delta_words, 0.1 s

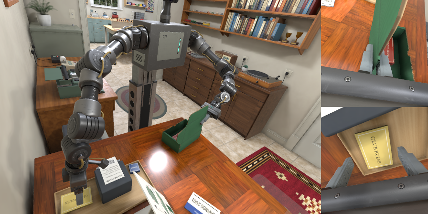R -226 601 348, -8 100 -4, 44 0 -90, 87. L 301 523 748, -64 50 -58, -67 0 74, 8. Base. Camera 668, 7 52 85, 99 -13 0

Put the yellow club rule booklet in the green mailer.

R right 1 down 15 near 1 tipaway 0 L right 0 close 4 B500500500
